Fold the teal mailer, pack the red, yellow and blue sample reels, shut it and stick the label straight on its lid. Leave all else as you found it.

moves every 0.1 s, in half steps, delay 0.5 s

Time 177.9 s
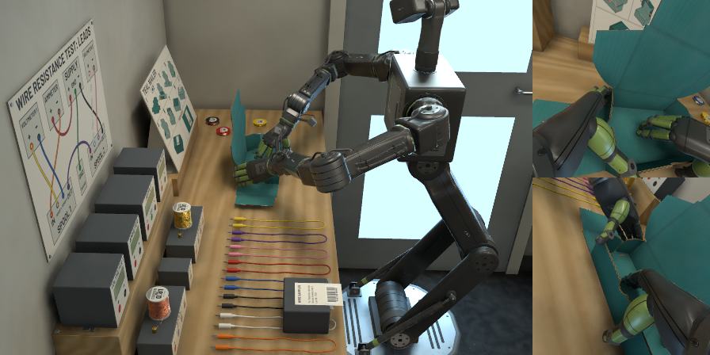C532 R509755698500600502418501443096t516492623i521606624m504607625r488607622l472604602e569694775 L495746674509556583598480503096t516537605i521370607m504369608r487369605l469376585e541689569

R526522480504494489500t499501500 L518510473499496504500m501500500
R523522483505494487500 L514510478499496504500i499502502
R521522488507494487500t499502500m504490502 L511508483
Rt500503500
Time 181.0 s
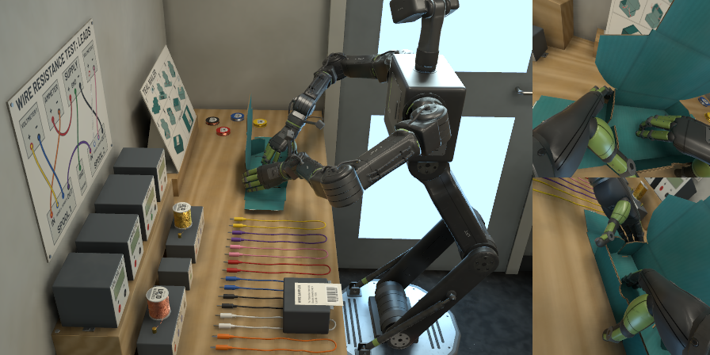C532 R515755691500600502422502437096t516493623i521606624m504606625r488607622l472604602e567695773 L503746667503556583598481510096t515536606i521370607m504370608r487369605l469376585e548694560

Rm505498502 Lt490496502
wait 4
Li500504502
Rm505499502
hold
L498510493
Rm505499501 L493512495499500502500t490497501
L489512496i499503502
Rt499498500 L485512495
Rt500496500m505499501 L486512497501504504500i498503502
R512520496504496489500 L492512499501508504500
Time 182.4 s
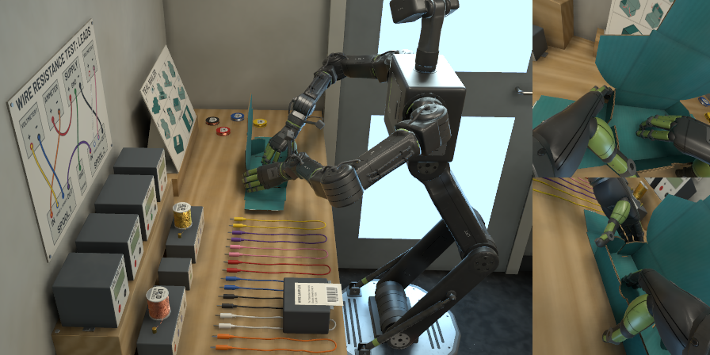C532 R515755691500600502422502437096t516492623i521606624m504606626r488607622l472604602e567695773 L503746666503556583598480510096t515536606i522370607m504370608r487369605l469376585e548694560

Rm505500502 L498514499499512504500
R513520494 L501512503499512504500t489496502
L501512503500510506500i501503503
L503512499
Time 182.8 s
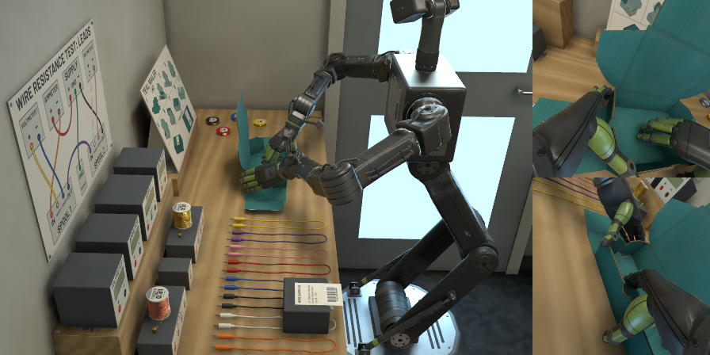C532 R515755691500600503422502437096t515491623i521606624m504606625r488607622l472604602e567695773 L500746667504556583597479510096t515537606i521371607m504370608r487369605l469376585e547693561

L503512497500502506500i503504504
hold
Lt487496502i504506505
hold
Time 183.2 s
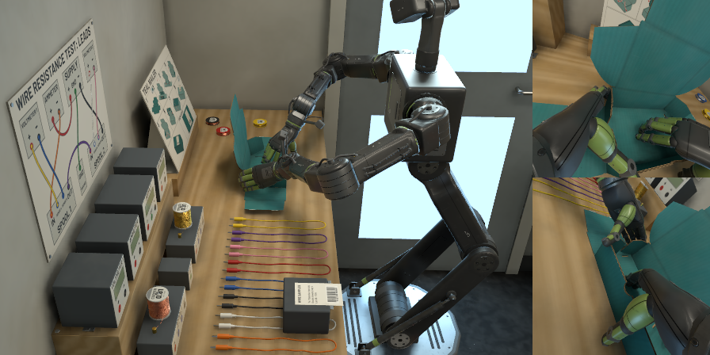C532 R515755691501600502422502437096t515488623i521606624m504606625r488607622l472604602e567695773 L500747668509556582598478504096t516537606i518370606m504370608r487369605l469376585e545690562

hold
Rm506501501 Lt488495503i503506505m499501501r500502501l501501501
L504512499t496496503i502505503r500507505l502504505
L507512498t498495504i501505503
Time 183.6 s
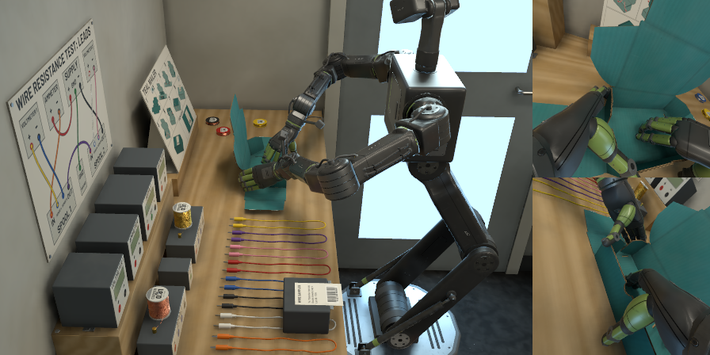C532 R515755691500600502422502437096t515488623i521606624m504606625r488607622l472604602e567695773 L500747668509556582598479504096t516537606i519369606m505370608r487369605l469376585e545690562

hold
Lt496495504m500501500
hold
Rm505502501
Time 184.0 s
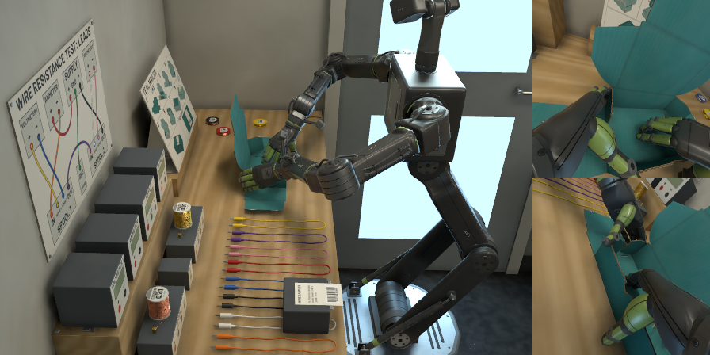C532 R515755691500600503422502437096t515488623i521606624m504606625r488607622l472604602e567695773 L500747667509556582598478504096t517537606i520369607m504370608r487370605l470377586e545690562

hold
hold
R512500496 L504510501
R512476496
R509442505501506496500 L504512499
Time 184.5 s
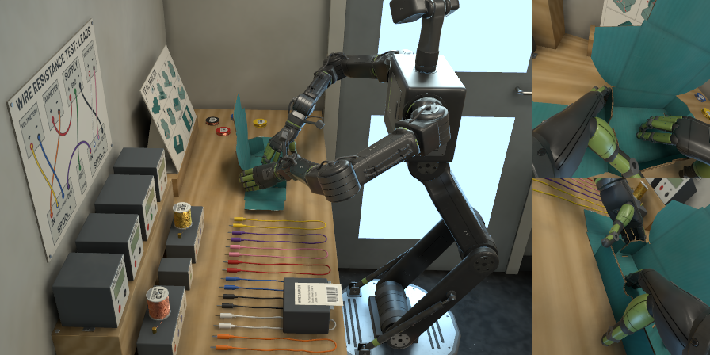C532 R515755691500600502422502438096t515488623i521606624m504606625r488607622l472604602e567695773 L500747667509556582598480503096t521536607i520370607m504370608r487376609l471380589e546691561

R511416517497516501500m497499499 Lt494494503i500504503m500502501r500501501
R515424524501522498500m498499499
R512442526504526495500m496499499
R508450524505526491500e498472506 L503512499t494494504i499504503
R510454527503526491500e500466506 Lt494493505i499505503
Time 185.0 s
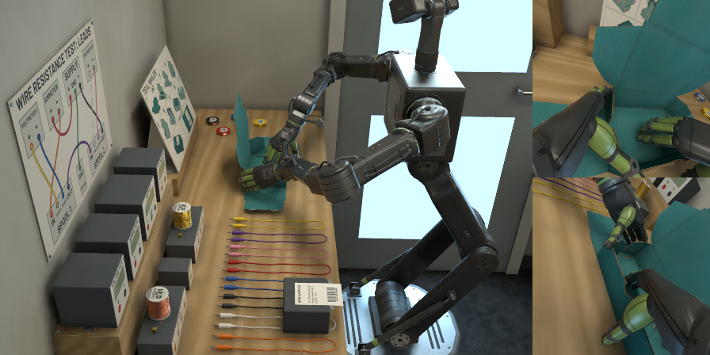C532 R516753690504600504423505437096t515488623i521606624m508608626r488607622l472604602e566694773 L500747667509556583598479503096t521536607i521371607m504371608r487376609l471380589e546691561

R510468538503528492500e511478510 L503514499m500502501
R510484548502530494500e524488517 L504514499
R509490552502530494500 Lt493493505
R508492554502530494500 Lt493492505i500504503
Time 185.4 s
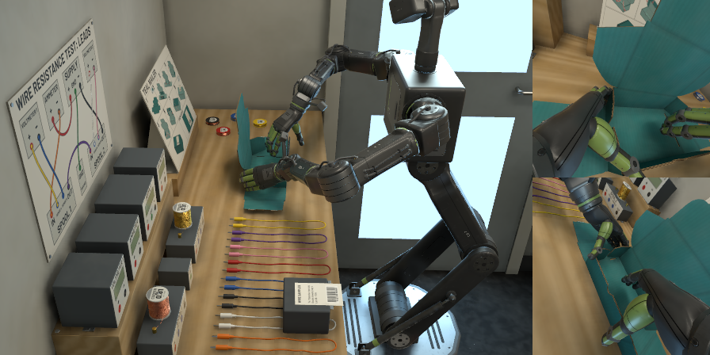C532 R519738695505600503414506450096t515488623i521606624m506607625r488607622l472604602e569688776 L501747667510556583598479502096t522536607i522371608m504371609r487377610l471380589e546691561

R508492554501530496500 Lt493491506i500505504m500502502l500501501
R509492552501528496500 Lt493490506i499506504m500503502r500500501
R509492552502528494500 Li499506504r500501501
R508492550501528496500 Lt493492504i499505503l500501501
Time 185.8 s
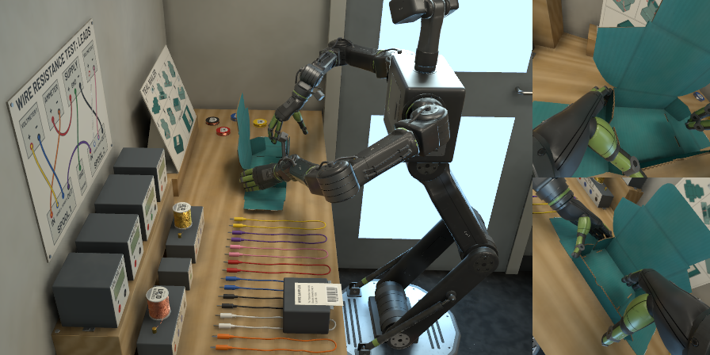C532 R521731703511599503406511469096t515488623i521606624m504607625r488607622l472604602e572683779 L500747667510556583598479502096t523535608i521373609m504372609r487377610l471380589e546691561

R506494532501518498500 Lt492495503i500503502m500501501r500501501
L506514502t492497502i500502502
Lt492497502i500501501
L504512501t492498501
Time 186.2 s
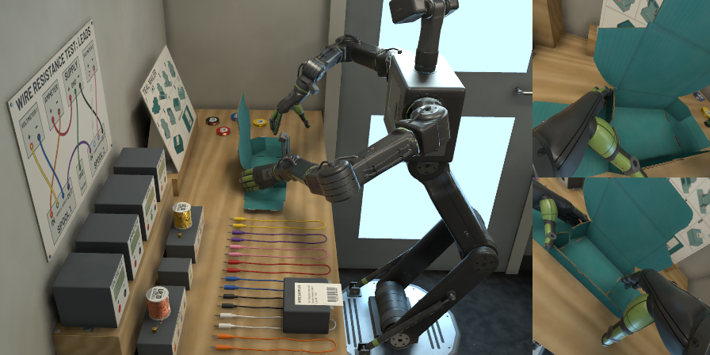C532 R522729715515599501401515491096t515488623i521606624m504607625r488607622l472604602e579681783 L500747667510556583598479502096t523534609i522373610m504372610r488377611l471381590e546691561

Lm499500500
L504512499t492497501i499501501
Rt501500500
Rt523515503i501507497m500505500r500501500 L504512499t493497502
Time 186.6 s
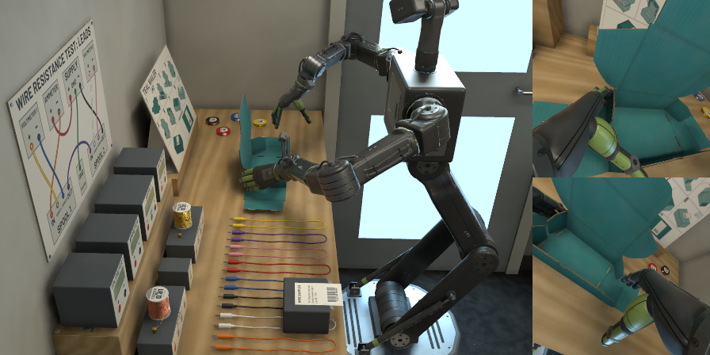C532 R524728722517599499402517505096t515488623i521606624m504607625r488607622l472604602e583680785 L500747667510556583598479502096t523533610i522374610m504373611r488378612l471382591e546690561

Rt552545494i503522488m500517497r499510497l498502499
Rt557573475i504531479m500529490r497520491l495507495
Rt529588456i504529477m500536481r496525486l491513490
Rt490575457i503516486m500528481r496525482l491515486
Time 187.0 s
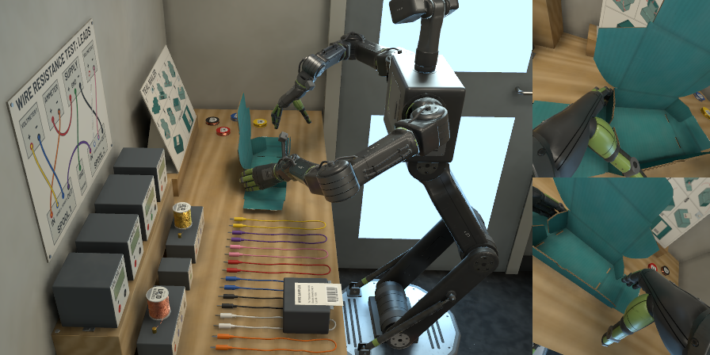C532 R523729722517599499402517505096t515488623i521606624m504607625r488607622l472604602e583680785 L500747667510556583598479502096t523536608i522373609m504372610r488378612l471382591e546691562

Ri502508492m500514488l493510489
Ri501504496m500506494r499509491
Rt492505498i500503496r500504495l498503496
Ri500503496l499503496
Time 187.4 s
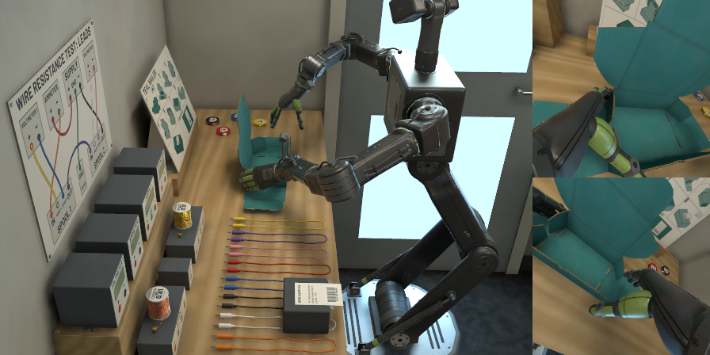C532 R524729722517599499402517505081t567529618i524625614m504624622r486618618l470607601e582680785 L501747667510556583598480502096t522536607i521372609m504372610r488378612l471382591e546691562

Re499514497
Rt501500500i500504495e499532496 Lm500501500
Re500542494 L503514499
Re499544491
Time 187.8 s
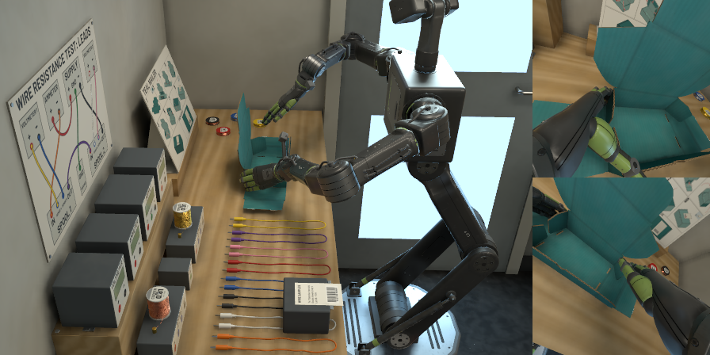C532 R524729722517599499402517505029t559602575i527641600m504652603r483642600l461619590e582680785 L501747667510556583598479502096t522536607i521372609m504372610r488378612l471382591e546691562

Rt499500500e498542489 L504512499
Re498546487 L504512499
R501498498t498501500i501502497e497550484 Lm500501501
Re496552482
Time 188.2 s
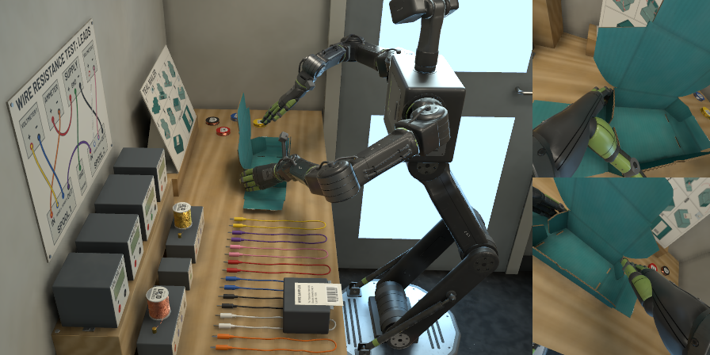C532 R524728722517599499402517504029t557604574i526642599m504653602r483645597l461619590e583683785 L501747667510556583598479502096t522536607i521372609m504372610r488378612l471382591e546691562

Rt498501500l499503496e495556477
Ri500502498e497558473
Rt501499500e497560467
Rt501500500i500502497l500503496e495562462
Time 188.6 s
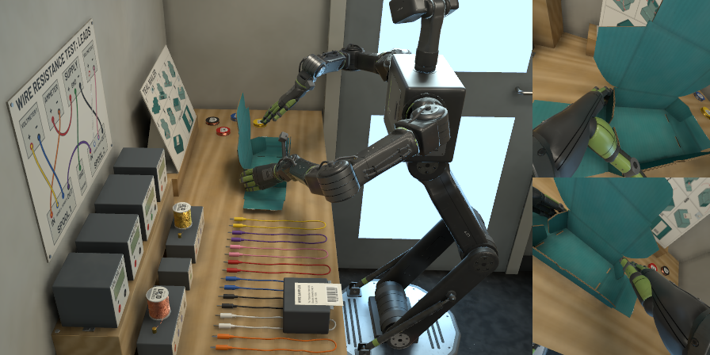C532 R523728722517599499402517505030t558603574i526644597m504653602r483645597l461619590e583693783 L501747667510556583598479502096t523536607i521371609m504372610r488378612l471382591e546691562

Ri500501499e493556461
Ri500499501
Rt499500500
Ri500499501
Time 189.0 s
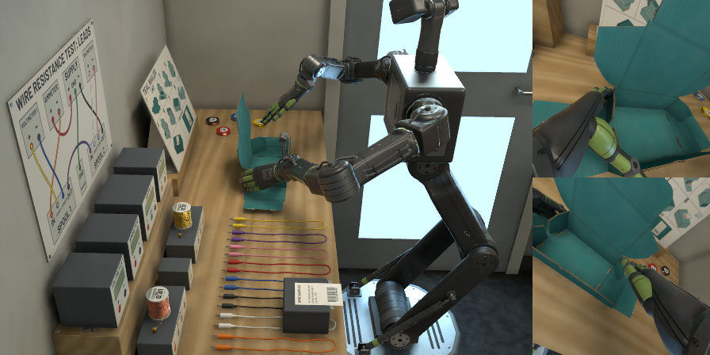C532 R524728722517599499402517505029t555604574i527643597m504653602r483645597l460620589e582704779 L501747667510556583598479502096t523536607i521371609m504372610r488378612l471382591e546691562

Ri500499500
hold
R499508510501500498500
R495534537500504494500e532480529
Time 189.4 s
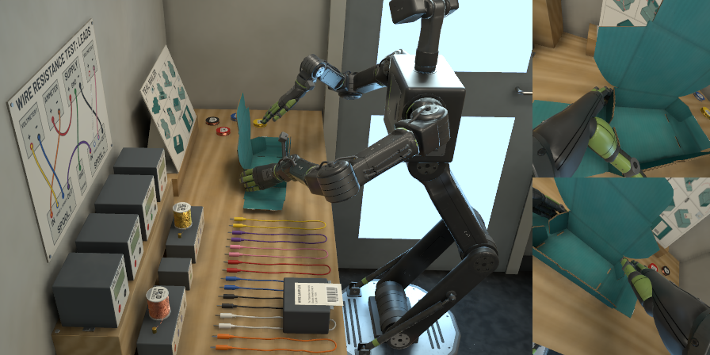C532 R524729722517598498402517505030t556604574i527645595m504653602r483645597l461620589e582715772 L501747667510556583598479502096t523536607i521371609m504372610r488378612l471382591e546691562

R493554550499506491500e540480531
R492554535500504489500e523498513
R491550514500502487500
R488546504498500487500
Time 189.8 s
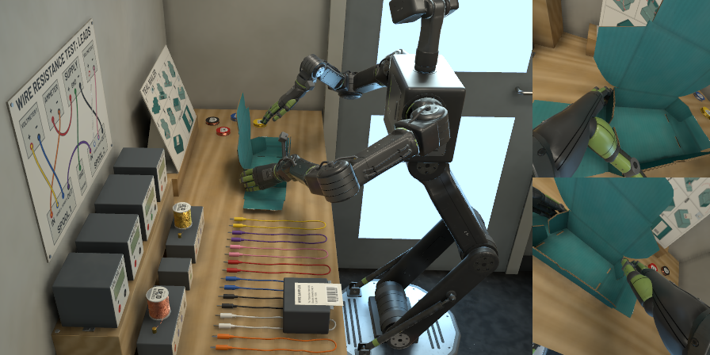C532 R524729722517599499402517505029t555604574i527643597m504653602r483645597l461620588e582715772 L501747667510556583598479502096t523536607i521371609m504372610r488378612l471382591e546691562

R490540503500500489500
R497520501
R500504500500500500500
hold
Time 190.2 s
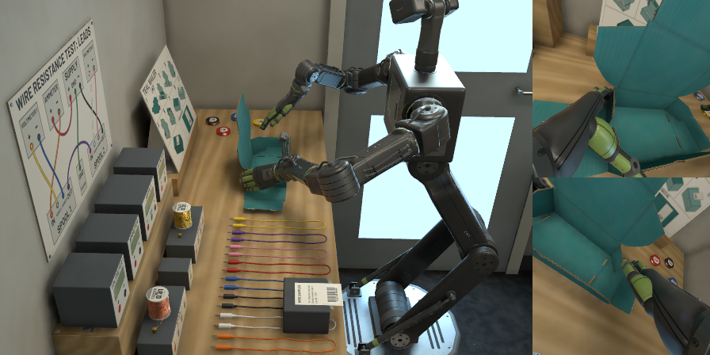C532 R522738729524597498403524508029t555604574i527643597m504653602r483645597l461621588e587713776 L501747668510556582598479502096t523536607i521371609m504372610r488378612l471382591e546691562

hold
hold
R503496486
R503498473501500498500
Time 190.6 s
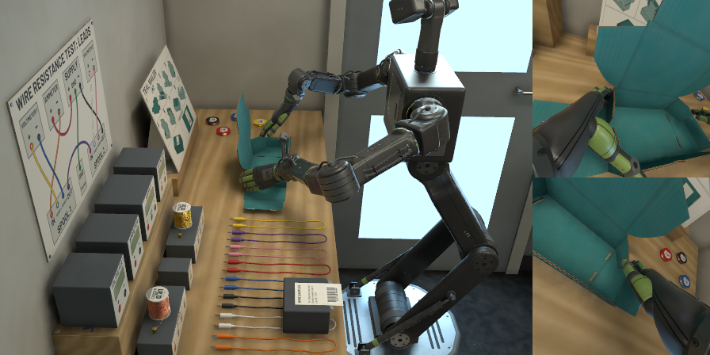C532 R520746730531595498405531508029t555604574i527643597m504653602r483645597l461621588e586715774 L501747667510556583598479502096t523536607i521371609m504372610r488378612l471382591e546691562

R503498469
R503498469499500497500
R504498472499500497500
R503496473i500499501
R503496473501500498500
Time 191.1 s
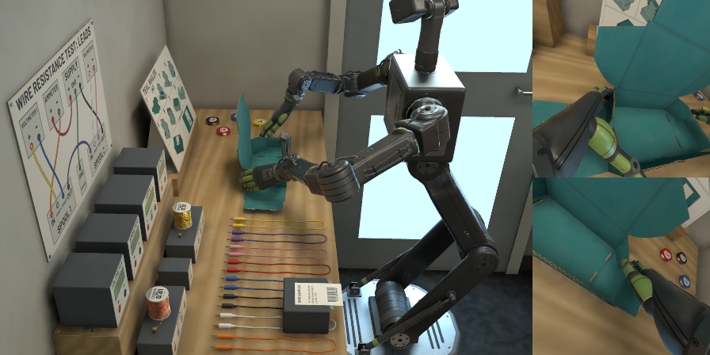C532 R520746729531595498405531508029t555604574i527643597m504653602r483645597l461621588e586716774 L501747668510556583598479502096t523536607i521371609m504372610r488378612l471382591e546691562

R504496472i500499501
R503498469501502498500i500500501
R499498466499504497500i501500501e478500486
R499498466500506500500e476490491
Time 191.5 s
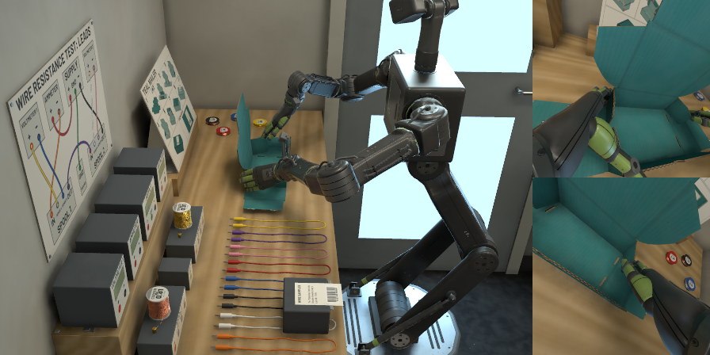C532 R521746723533594497406533508029t555604574i527643596m504653602r483645597l461621588e582718770 L501747667510556583598479502096t523536607i521371609m504372610r488378612l471382591e546691562

R499498468500508500500i502501500e477494487
R494498470500508500500e475494487
R489498473500510500500i502501499e474490489
R486498474500510500500i502500500e476494485
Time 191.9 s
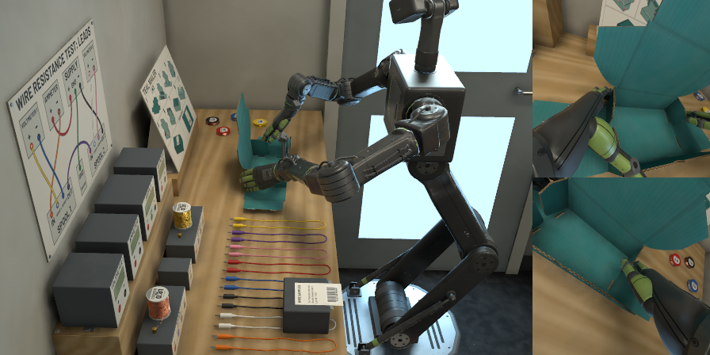C532 R521746717534594497406534509029t555604574i526642597m504653602r483645597l461621588e578720766 L501747668510556583598479502096t523536607i521371609m504372610r488378612l471382591e546691562

R487498476499510502500e476492485
R488498481499510502500i502500500l500499500e478490490
R486498485500510500500i502500500e480490491
R486498486500508500500
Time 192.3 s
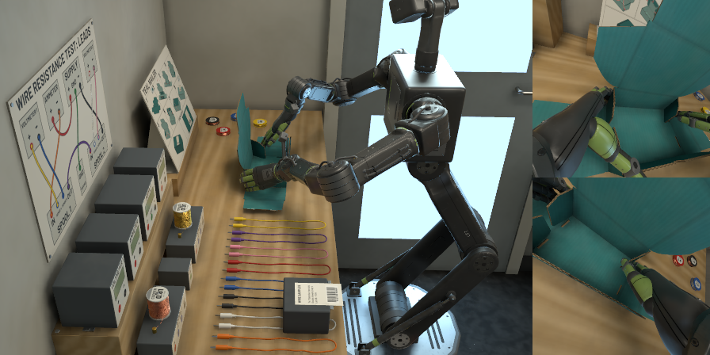C532 R520746710534594495407535514029t555604574i526643598m504653602r483645597l461621588e573718764 L501747667510556583598479502096t523536607i521371609m504372610r488378612l471382591e546691562

R487498489500508500500l499504495
R492498493
R499498497i501500499
hold
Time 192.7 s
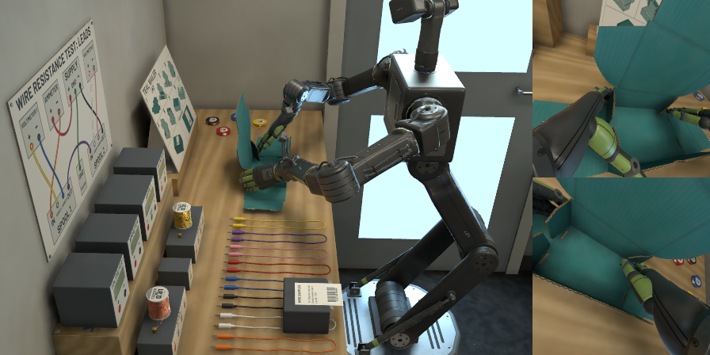C532 R517746704533594492409534522029t555604574i526642599m504653602r483645597l461621588e568716761 L501747667510556583598479502096t523536607i521371609m504372610r488378612l471382591e546691562

Ri501502497
Ri501504494
hold
Ri500503496
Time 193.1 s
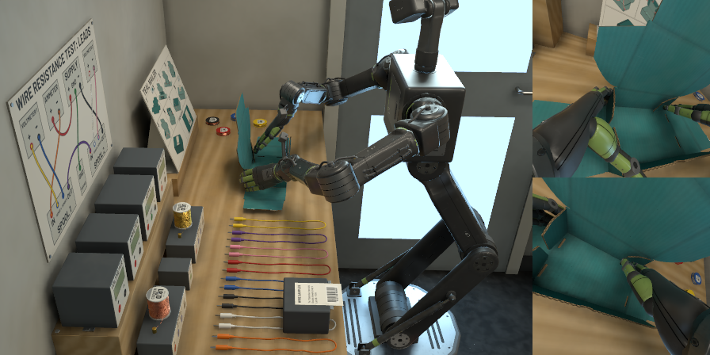C532 R514746702533594490410535527029t555604574i527642599m504653602r483645597l461620589e565716758 L501747667510556583598479502096t523536607i521371609m504372610r488378612l471382591e546691562

Ri500501499
R499498502
Ri499500501
hold
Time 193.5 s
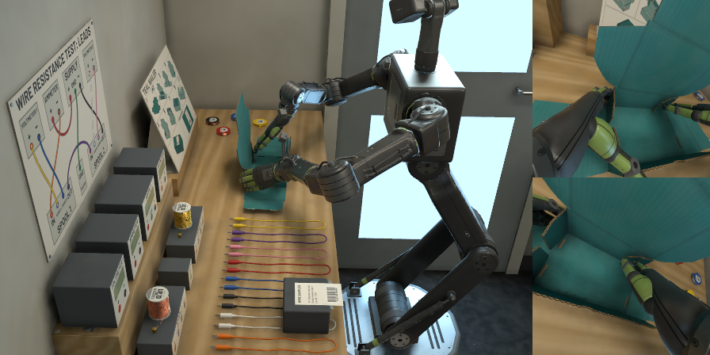C532 R514746702533594490410535527029t555604574i528643597m504653602r483645597l461621588e565716758 L501747667510556583598479502096t523536607i521371609m504372610r488378612l471382591e546691562

Ri499501499
Ri499502498
hold
R510496512501496503500i500501499
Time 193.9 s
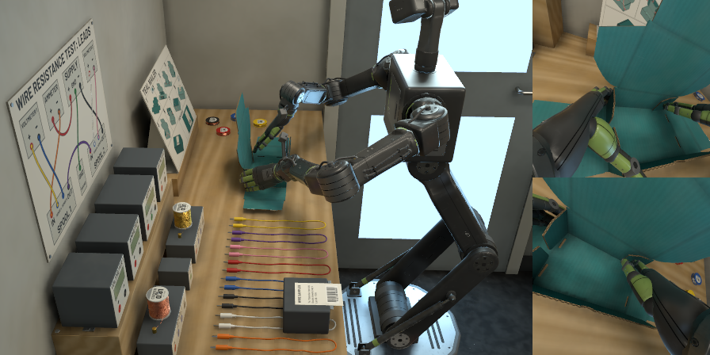C532 R514746702533594491410535527030t555604574i528644595m504653602r483645597l461621588e565716758 L501747667510556583598479502096t523536607i521371609m504372610r488378612l471382591e546691562

R525488532502488507500
R533480546500484511500
R532476548502482513500
R531474545503482516500i500499501 Lt492497501i500503501
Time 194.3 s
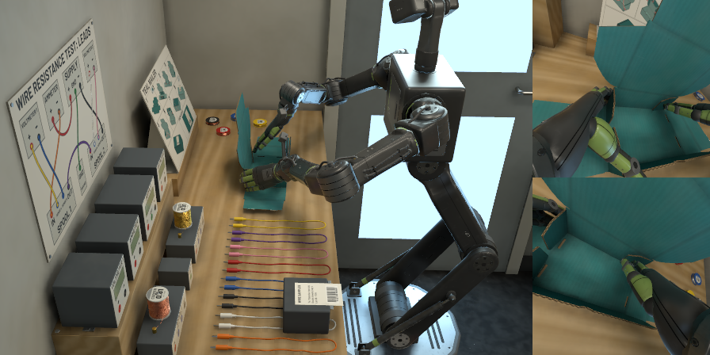C532 R514746702533594491410535527030t555604574i527645595m504653602r483645597l461621588e565716758 L501747667510556583598479502096t523536607i521371609m504372610r488378612l471382591e546691562

R529474544502482518500
R524474538502484518500 Lt492496502
R522476529501488520500 Lt493493505i499504503m500502501
R520478522501490522500 Lt493490507i499506504m500503501
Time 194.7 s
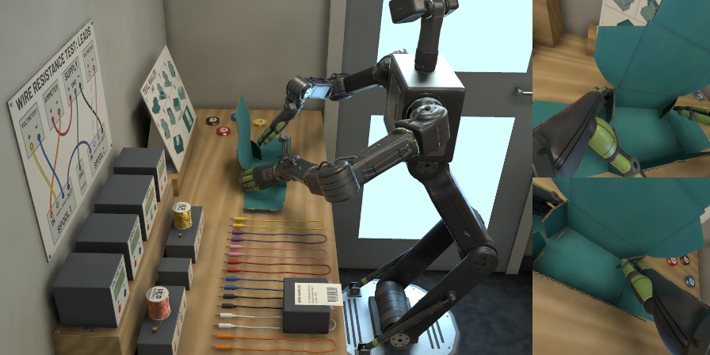C532 R519743709528596494406529519030t555604574i526645595m504653602r483645597l461621588e570714765 L501747667510556583598479502096t523536607i521371609m504372610r488378612l471382591e546691562

R519480519500492523500 Lt493486509i499508505m500504502
R514484514500494517500
R509492505 L504514499t493490506i500505503
R502498501499498502500 Lt492494504i500502502m500501501
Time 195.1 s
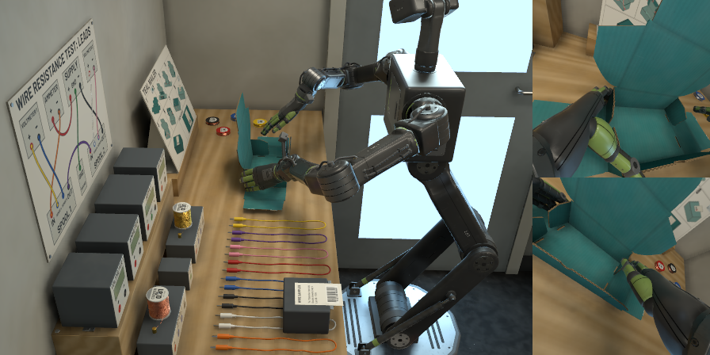C532 R524738718515599499401515507030t555604574i526644596m504653602r483645597l461621588e582707777 L501748668510556583598479502096t522537606i522372608m504372610r488378612l471382591e546691562

Rl500499500 Lt492497502i500501501m500501500
L504512501t491498501
Lt491498501i500501500m500500499
Rl499504495 Lt491498501
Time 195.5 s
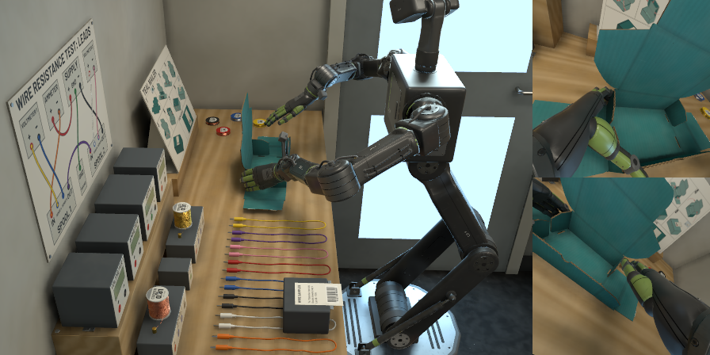C532 R527734722500600500400500501030t555604574i526644596m504653602r483645597l461621588e593701784 L501747667510555583598479502096t523532610i521376611m504373611r488378612l471382591e546690562

Li500501500
Lm500500501
R503498499 L504512499i499502502m500501501
Lt492495503
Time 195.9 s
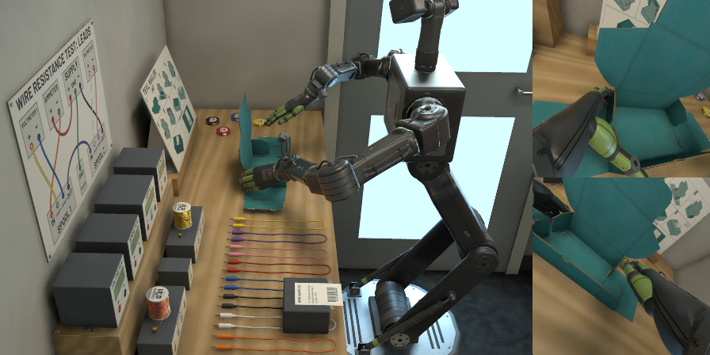C532 R526734722500600500400500501030t555604574i526644596m504653602r483645597l461618591e594700785 L500747667510556583598479502096t524534609i521374610m504373611r488378612l471382591e546690562

R503498499
Li500503502
Lt492496503
Ri500499501
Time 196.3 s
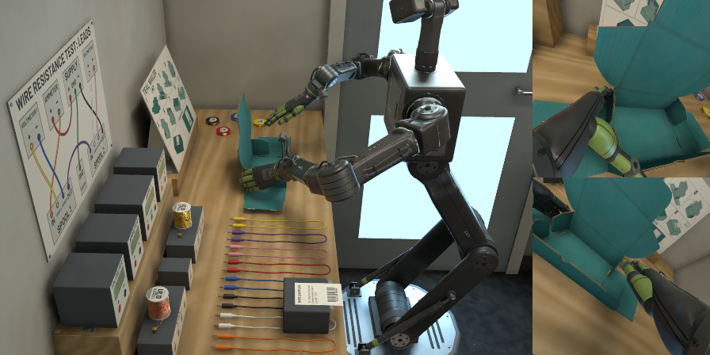C532 R526734722500600500400500501030t555604574i526644596m504653602r483645597l461620589e594700785 L501747668510556583598479502096t523536608i522373609m504372610r488378612l471382591e546691562

R501498498t510493504i498495506m500493507r500499502
Rt523469520i494484516m499455524r500479516l500494505
Rt515439538i491475521m500409509r504427519l506460517
Rt481416545i491468520m502405469r507402484l515427499
Rt443415531i495478512m503441449r506425454l516431468
Rt445442512i498488506r504469455l505462457
Rt470472500l505491474
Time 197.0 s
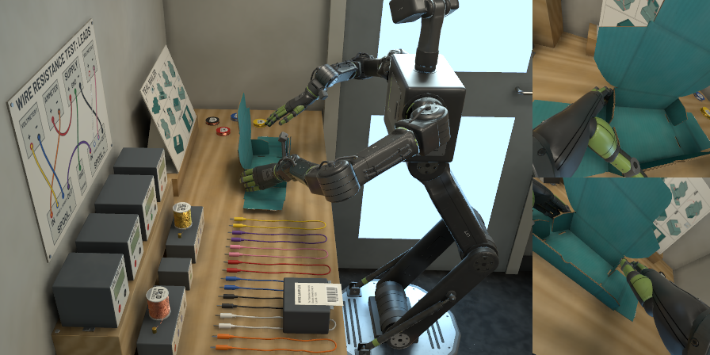C532 R527734722500600500400500501029t561600577i525641600m504648607r483644599l461620589e594700785 L501747668510556583598479502096t523535609i521372609m504372610r488378612l471382591e546691562

Rt492488497r500499493l504499492
Rt495496498r500500495l502500495
Rt495498499 Lt492497501i500502501
hold
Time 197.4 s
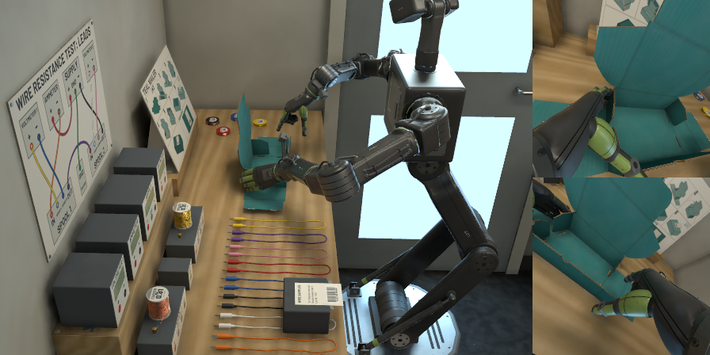C532 R527734722500600500400500501055t538506626i515608623m506545581r490541580l473541579e594700784 L501747668510556583598479502096t523535609i521372609m504372610r488378612l471382591e546691562

Lm500501500
hold
Rt500506502i500494502 Lt492493505i499504503m500502501
R496502499501496509500t500516501i500482498 Lt493490507i499506504m500503502
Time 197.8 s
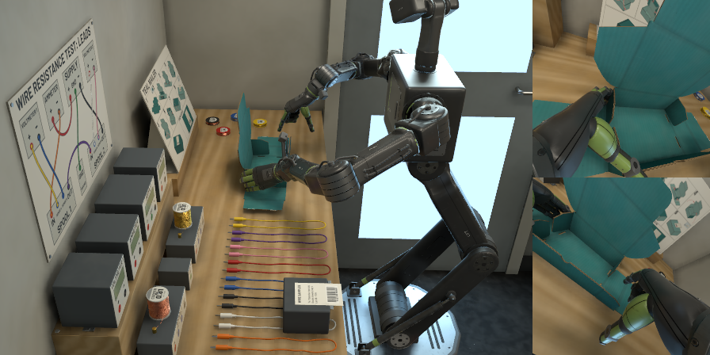C532 R527734722500600500400500501071t518488623i515606624m506544575r490540567l479538561e594700784 L501747668510556583598479502096t523535609i521372609m504372610r488378612l471382591e546691562

R489504496499490521500t500516499
R485506495497486527500i500488492 Lt492492505i500504503m500502501
R482506496498486529500t500507493i501489484 Lt492495503i500502501m500501500
R482508496498486529500t500510486i500492488 L504514499t492496502
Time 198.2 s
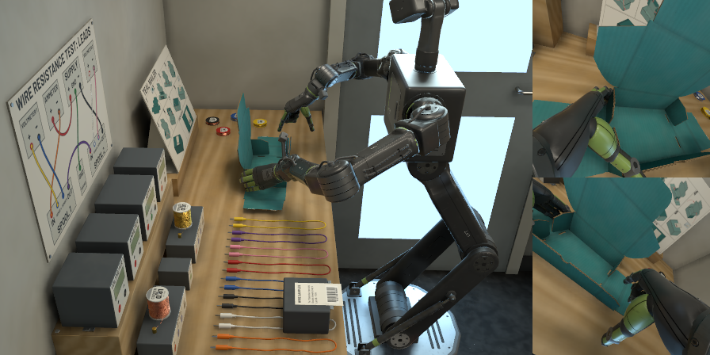C532 R527734722500600500400500501072t515488623i515605624m506544575r490540566l479539560e594700784 L501748668510556583598479502096t523537607i522372609m504372610r488378612l471382591e546691562

R482508496499486527500t500510485 Lt492497502i500502501
R491520497498490518500t500504492i500499498 Lt492497502i500501501m500500501
R499536497t499500499
R500546500t500503500i501496498m500500498r500501499l500500499 Lt492497501
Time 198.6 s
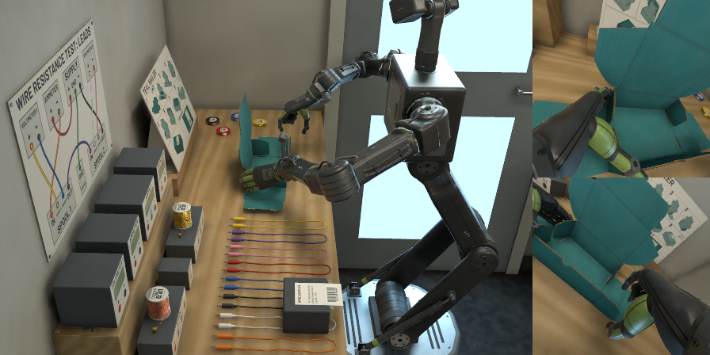C532 R523735721485599498401485493044t516505623i515585619m506544575r490540566l479539560e598699786 L500747667510556583598479502096t523534609i521374610m504373611r488378612l471382591e546691562

R500546500t500502498i500500499m500499500r500501500l500501500 Lm500501500
R502544501i500501500
R503544497m500500501r500500501l500500501 Lt492496503
R503530499 Lt492494504i499504502
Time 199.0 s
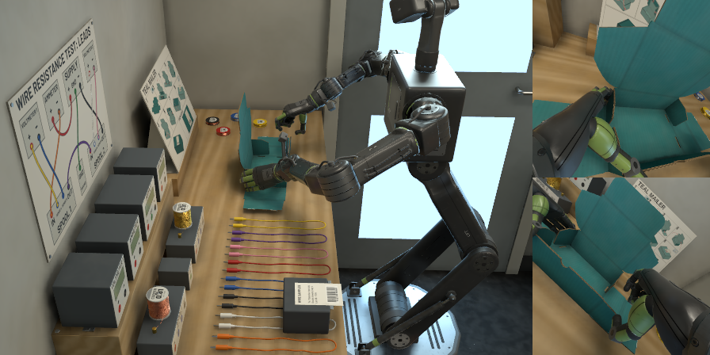C532 R519739720470595495406470485031t516515609i516578608m506544575r490540566l479539560e604698787 L501747668510556583598479502096t523535608i522373609m504372611r488378612l471382591e546691562

Lt492492506m500502501
Lt492493505
Rm501499502 Lt492494504
Lt492495503i499502502
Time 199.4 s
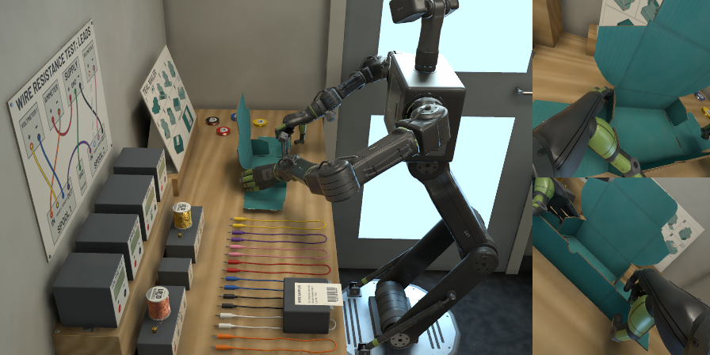C532 R519750720470595495406469485028t516517607i516577607m506543574r490541566l479540559e605703786 L500748668510556583598479502096t523537606i522372609m504372610r488378612l471382591e546691562

R498500499500498500500 Lt492496502m500501500
R487500502500492500500m500499503 Lt492496502i499502501
R471502504500484500500 Lt492496502
R459502502500476500500 Lt492496502
